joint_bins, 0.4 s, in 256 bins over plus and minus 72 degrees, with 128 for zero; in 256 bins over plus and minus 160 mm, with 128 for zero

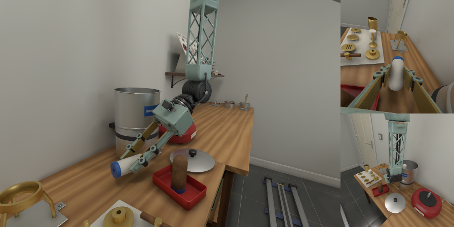R joints 12 54 127 107 49 -13, 730 106 84, 36 66 -66, 93 -34 16, 46. Torso joints 164. Camera 414 471 372, 44 -86 -25, -88 -47 6

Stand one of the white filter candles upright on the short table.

116 112 122 90 105 131 49 128
